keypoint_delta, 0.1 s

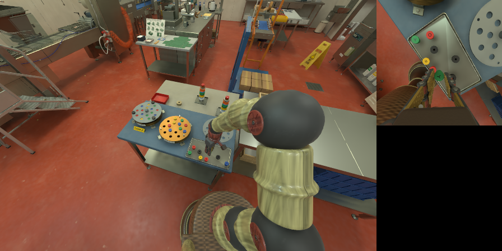R 150 789 396, 1 100 1, 75 -1 66, 26. Camera 1761, 0 79 62, 100 0 0

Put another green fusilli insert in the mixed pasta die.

R460490533505501506492501495
